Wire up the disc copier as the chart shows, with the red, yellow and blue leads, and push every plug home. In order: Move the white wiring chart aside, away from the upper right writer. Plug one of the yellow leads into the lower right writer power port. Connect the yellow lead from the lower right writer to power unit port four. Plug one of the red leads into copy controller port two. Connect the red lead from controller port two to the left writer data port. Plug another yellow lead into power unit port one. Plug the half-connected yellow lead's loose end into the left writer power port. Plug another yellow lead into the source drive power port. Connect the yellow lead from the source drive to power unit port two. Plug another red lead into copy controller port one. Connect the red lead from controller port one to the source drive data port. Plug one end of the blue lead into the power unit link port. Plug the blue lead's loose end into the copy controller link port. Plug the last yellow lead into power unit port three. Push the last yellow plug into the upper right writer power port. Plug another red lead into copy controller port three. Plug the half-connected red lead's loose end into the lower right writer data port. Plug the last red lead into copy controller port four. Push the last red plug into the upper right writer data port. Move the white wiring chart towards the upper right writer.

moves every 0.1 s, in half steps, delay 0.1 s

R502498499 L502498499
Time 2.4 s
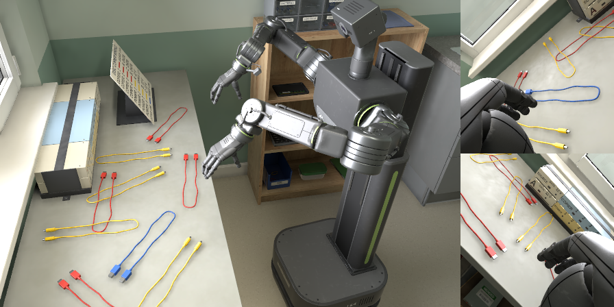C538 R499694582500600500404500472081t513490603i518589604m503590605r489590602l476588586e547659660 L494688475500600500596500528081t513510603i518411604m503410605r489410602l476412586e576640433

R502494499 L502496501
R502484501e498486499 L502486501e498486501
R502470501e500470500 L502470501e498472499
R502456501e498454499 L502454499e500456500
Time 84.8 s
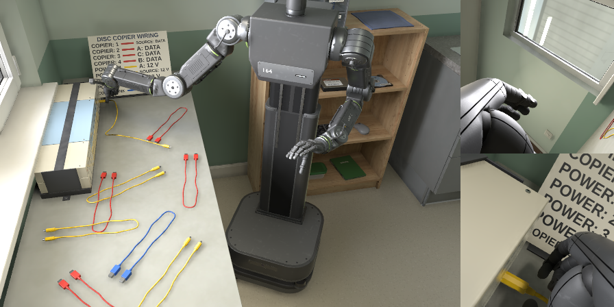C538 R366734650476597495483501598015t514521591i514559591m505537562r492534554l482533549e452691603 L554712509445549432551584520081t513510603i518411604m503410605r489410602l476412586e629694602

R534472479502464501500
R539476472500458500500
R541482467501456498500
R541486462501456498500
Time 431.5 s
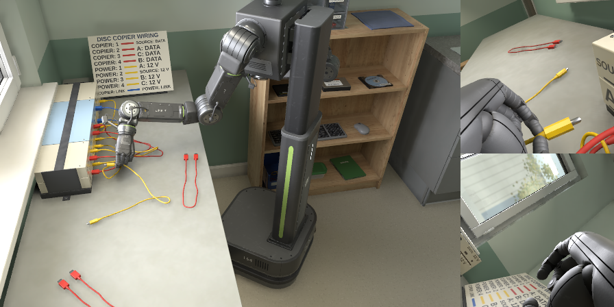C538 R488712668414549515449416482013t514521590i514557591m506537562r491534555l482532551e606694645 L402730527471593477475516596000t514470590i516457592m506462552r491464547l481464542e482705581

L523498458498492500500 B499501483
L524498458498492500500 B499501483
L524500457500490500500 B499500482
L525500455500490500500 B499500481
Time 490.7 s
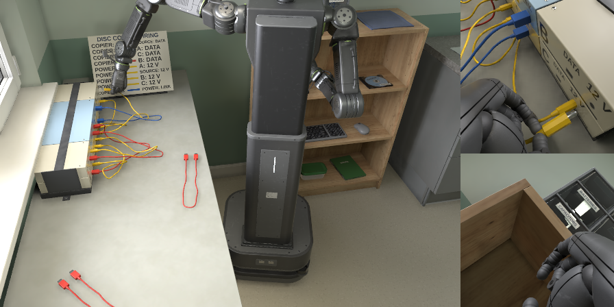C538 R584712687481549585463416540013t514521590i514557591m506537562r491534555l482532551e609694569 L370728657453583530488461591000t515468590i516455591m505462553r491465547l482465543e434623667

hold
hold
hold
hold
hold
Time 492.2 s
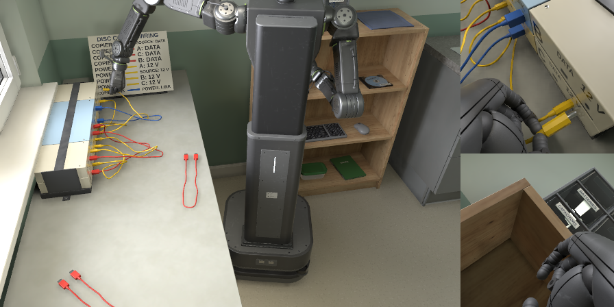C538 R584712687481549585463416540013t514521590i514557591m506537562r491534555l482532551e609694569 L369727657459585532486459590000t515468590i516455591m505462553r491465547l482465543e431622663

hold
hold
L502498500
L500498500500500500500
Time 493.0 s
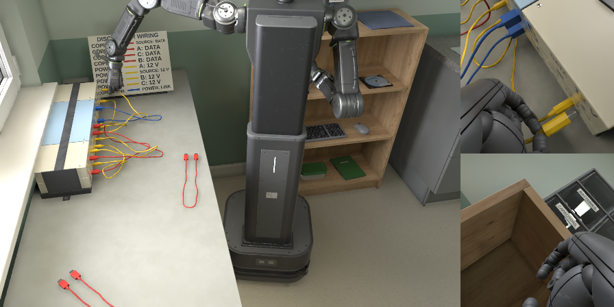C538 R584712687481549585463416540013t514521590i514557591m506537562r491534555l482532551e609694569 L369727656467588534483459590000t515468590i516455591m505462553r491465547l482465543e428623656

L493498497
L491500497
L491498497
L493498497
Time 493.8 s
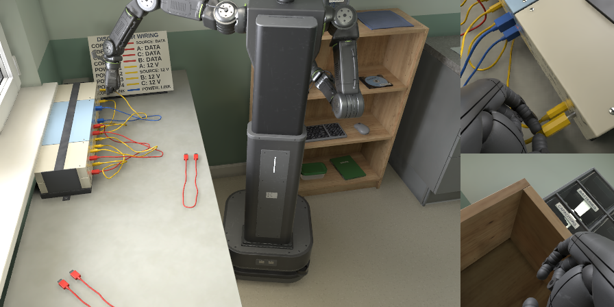C538 R584712687481549585463416540013t514521590i514557591m506537562r491534555l482532551e609694569 L366727656467588534483459590000t514468590i516455591m505462553r491465547l482465543e428624654

hold
hold
L498496500
L498490502
L496490503
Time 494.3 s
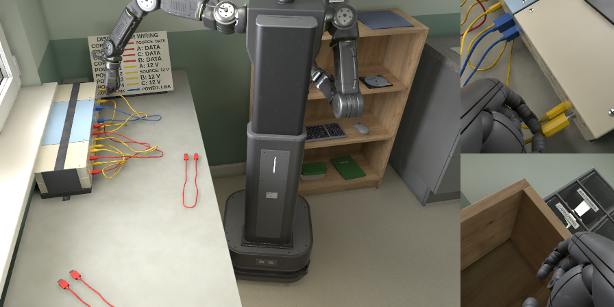C538 R584712687481549585463416540013t514521590i514557591m506537562r491534555l482532551e609694569 L366727656467588534483459590000t514468590i516455591m505462553r491465547l482465543e427625654

L494492501
L492496499
L489496498
L487496498
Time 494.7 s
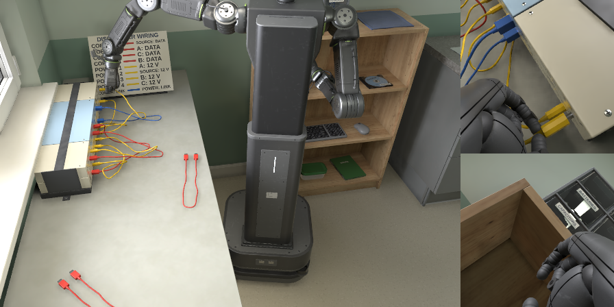C538 R584712687481549585463416540013t514521590i514557591m506537562r491534555l482532551e609694569 L365726656467588534483459590000t514468590i516455591m505462553r491465547l482465543e427624654

L487498498500502502500
L487498498499502504500
L486498499499500506500
L484498499499500506500
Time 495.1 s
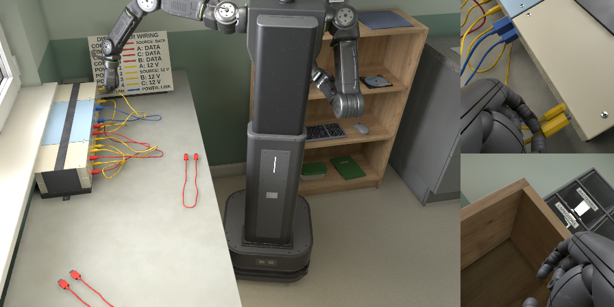C538 R584712687481549585464416540013t514521590i514557591m506537562r491534555l482532551e609694569 L365726656467588534483459590000t514468590i516455591m505462553r491465547l482465543e427625654

L486500499499500506500
L487496498
hold
hold
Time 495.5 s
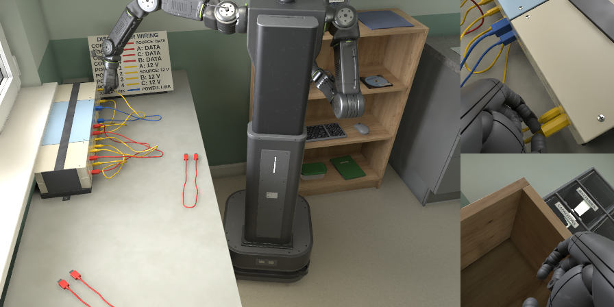C538 R584712687481549585464416540013t514521590i514557591m506537562r491534555l482532551e609694569 L364726656464587533484459590000t514467590i516455591m505462553r491465547l482465543e427626655

L496498499r500499500
L504498499500500500500t502490494i502510493m500500502r500500501l500500501e499492496
L506498499t501502498i500498498m500501506r500501503l501501503e499492496
L506498499t501510502i499489500m500500507r500502507l500501504
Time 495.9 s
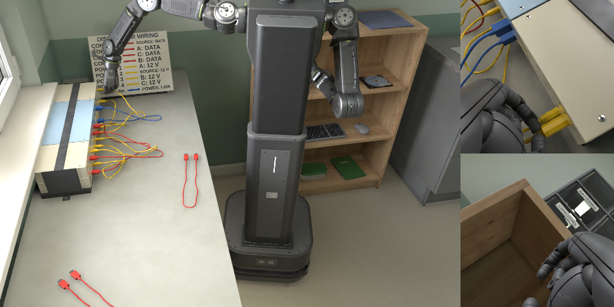C538 R584712687481549585463416540013t514521590i514557591m506537562r491534555l482532551e609694569 L364726655464587533484459590000t514467590i516454591m505463554r491464548l482465544e428625655

L506496499t500511501i498488500m500500505r500501504
L508492499t500510501i498490501m500500504r500500502
L511482496t500504500i499496501r500500502l500500501
L519470493l500500501
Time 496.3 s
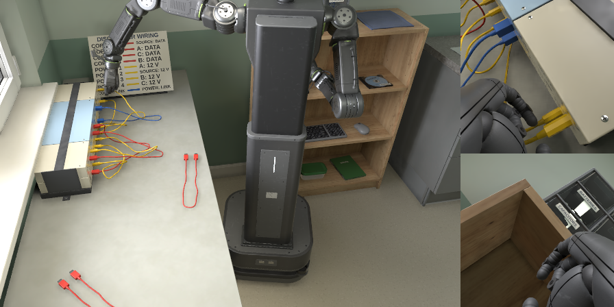C538 R584712687481549585463416540013t514521590i514557591m506537562r491534555l482532551e609694569 L365726655464587533484459590013t514479591i514442591m505463561r491466552l482466547e428624655

L534452496i500501500l500500501
L549440501r500500502l500500501
L558446508
L558462508r500500501
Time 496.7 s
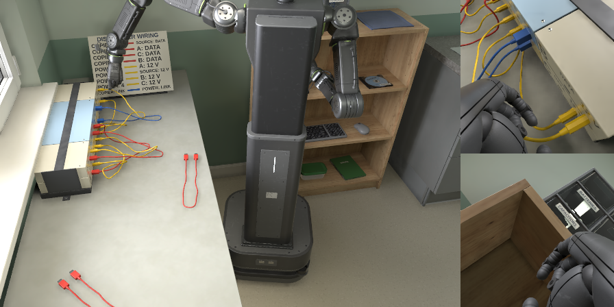C538 R584712687481549585463416540013t514521590i514557591m506537562r491534555l482532551e609694569 L371717655464587533484459590013t514479591i514443592m505463562r492466555l481466549e431614657

L540482505l501501501
L519492503
hold
hold
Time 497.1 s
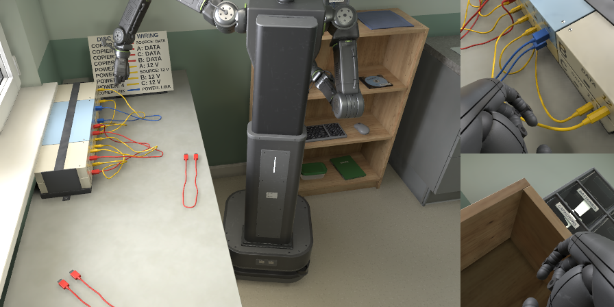C538 R584712687481549585463416540013t514521590i514557591m506537562r491534555l482532551e609694569 L377714656464587533484459590013t514479591i514443592m505463562r492466556l482467550e435607661

hold
hold
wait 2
L504500501
hold
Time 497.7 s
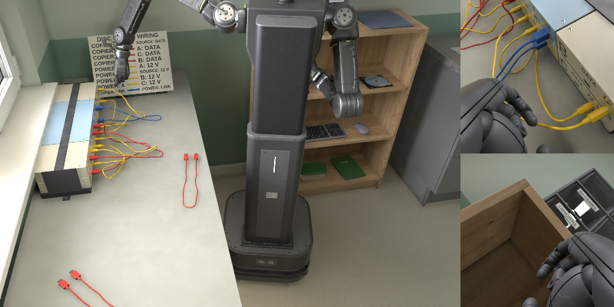C538 R584712687481549585463416540013t514521590i514557591m506537562r491534555l482532551e609694569 L377714656464587533484459590013t514479591i514443592m505463562r492466556l482467550e435607661

hold
hold
B500499501
B499492507
B498479517
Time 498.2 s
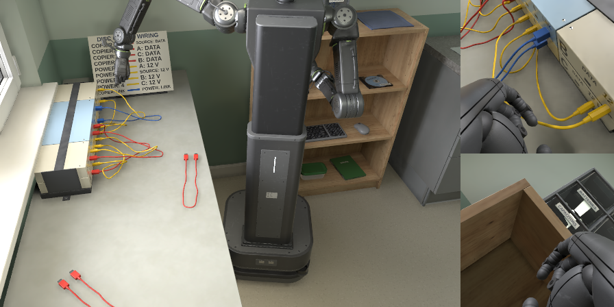C538 R584712687481549585463416540013t514521590i514557591m506537562r491534555l482532551e609694570 L378714656464587533484459590013t514479591i514443592m505463562r492466556l482467550e435607661

B497465529
B496453539
L510490497 B496445546
B496442549
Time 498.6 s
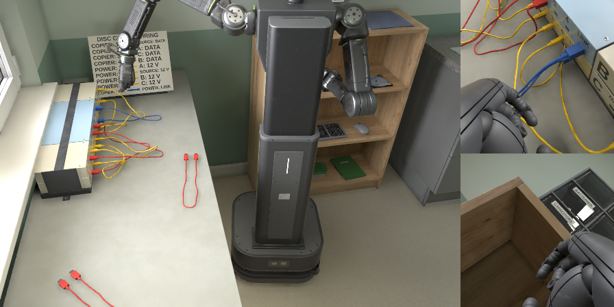C538 R591712687474549583460416537013t514521590i514557591m506537562r491534555l482532551e626694572 L388714640462587530476460588013t514479591i514443592m505463562r492466556l482467550e446606650

B496443548
B496449544
B496458536
B497470526
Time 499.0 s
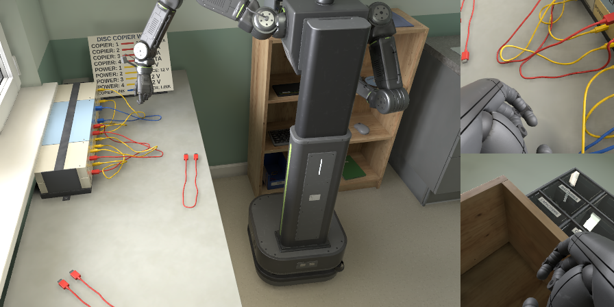C538 R604712688462549578456416531013t514521590i514557591m506537562r491534555l482532551e654694580 L409713613457587524464459584013t514479591i514443592m505463562r492466556l482467550e464607630

B498484513
hold
hold
hold
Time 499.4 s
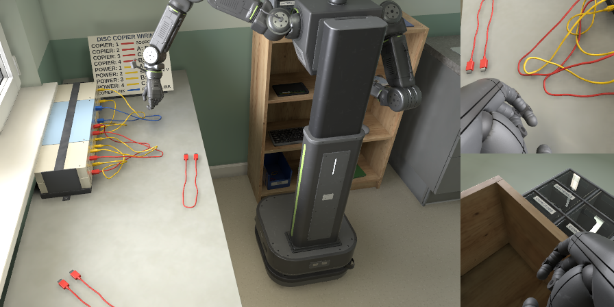C538 R608712689458549576454416529013t514521590i514557591m506537562r491534555l482532551e663694583 L418713604456587522460459582013t514479591i514443592m505463562r492466556l482467550e471607624

hold
hold
hold
hold
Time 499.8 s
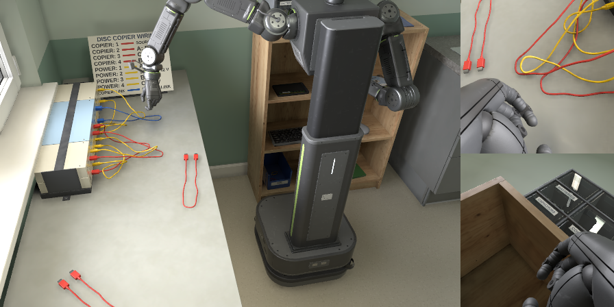C538 R607712689458549577454416529013t514521590i514557591m506537562r491534555l482532551e663694583 L417714604456587522460459582013t514479591i514443592m505463562r492466556l482467550e471607625

hold
hold
L502498498
L503496494498500502500
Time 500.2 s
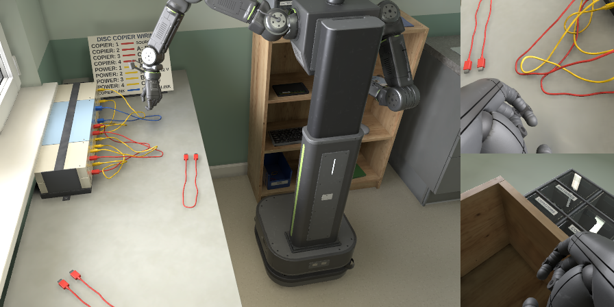C538 R607712689458549577454416529013t514521590i514557591m506537562r491534555l482532551e663694583 L417714604456587522460459582013t514479591i514443592m505463562r492466556l482467550e471607624

L499498490495500506500
L498500484491500507500
L494502479489500511500
L494500473487500513500e502520538
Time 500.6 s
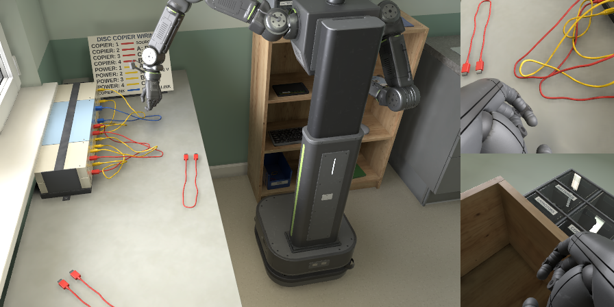C538 R607712689458549577454416529013t514521590i514557591m506537562r491534555l482532551e663694583 L416714603454587520461461583013t514479591i514443592m505463562r492466556l482467550e471608626

L493500467485502515500e506524547
L493500463480502516500
L492500457478504518500
L492500453476506520500
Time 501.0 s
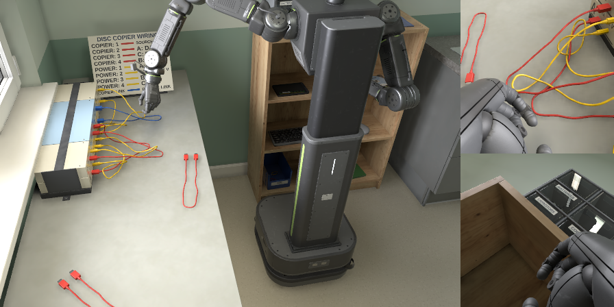C538 R607712689458549577454416529013t514521590i514557591m506537562r491534555l482532551e663694583 L415714597447584512465466587013t514479591i514443592m505463562r492466556l482467550e472612634

L493500449474508522500
L495500445472510523500
L498498442470512523500
L500496440470516523500
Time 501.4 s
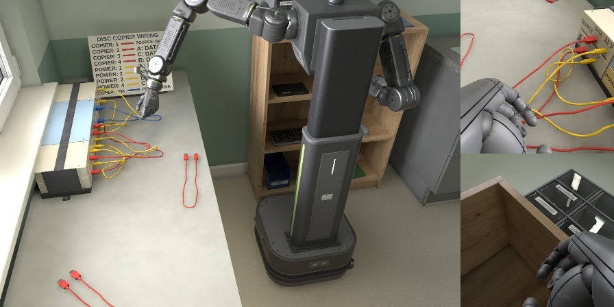C538 R607712689458549577454416529013t514521590i514557591m506537562r491534555l482532551e663694583 L412714587437577502473476593013t514479591i514443592m505463562r492466556l482467550e473623643

L500492436468520523500e520610538
L498484436464524523500e527620531
L494476439462530522500e534630521
L489470447462534522500
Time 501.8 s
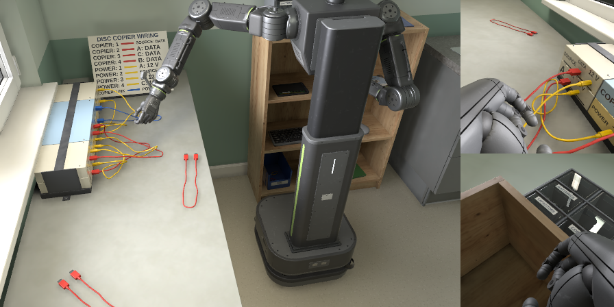C538 R607712690458549576454416529013t514521590i514557591m506537562r491534555l482532551e663693583 L411713576426567495487493599013t514479591i514443592m505463562r492466556l482467550e477642651

L488466457462540522500
L491468467460546518500
L496474474461550512500e564652456
L504482478461554506500e573648435
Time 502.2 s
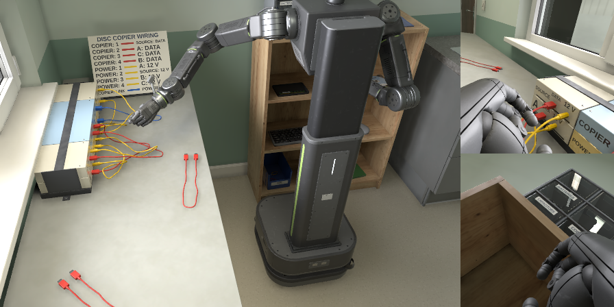C538 R607712690458549576454416529013t514521590i514557591m506537562r491534555l482532551e663694583 L409707567417556500511517598013t514479591i514443592m505463562r492466556l482467550e485667651

L514490483464556503500e578638415
L523500488466556497500e582624399
L531512495467558489500e587610386
L538524500469560483500e592592376
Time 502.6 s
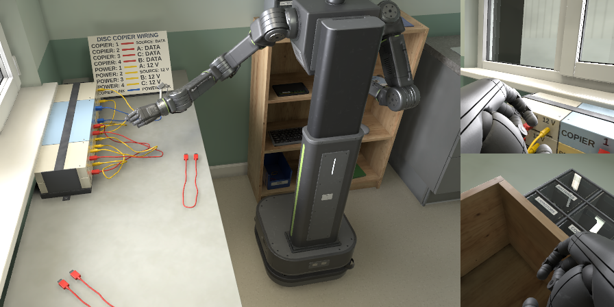C538 R607712689458549576454416529013t514521590i514557591m506537562r491534555l482532551e663694583 L410705565419556515543539582013t514479591i514443592m505463562r492466556l482467550e498692637

L550536503474560477500e595572368
L562546498479556472500e595554364
L573552491481552468500e595536364
L584552480483548464500e591518368
